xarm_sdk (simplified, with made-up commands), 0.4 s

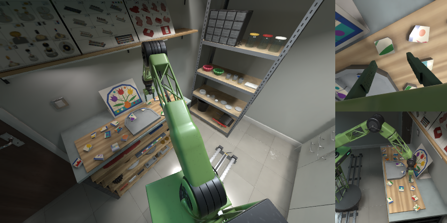R 994 15 967, 0 0 -100, 23 -97 0, 78. Base. Camera 17 167 1740, 67 -24 -70, -34 -94 0
arm.set_servo_cartesian([994.0, 14.7, 967.4, -179.8, 0.2, 13.4])
arm.set_gripper_position(637)
base.move(0.0, 0.0, 0.0)

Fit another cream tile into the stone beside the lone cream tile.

arm.set_servo_cartesian([1042.0, -63.4, 946.3, -179.8, 0.0, 9.7])
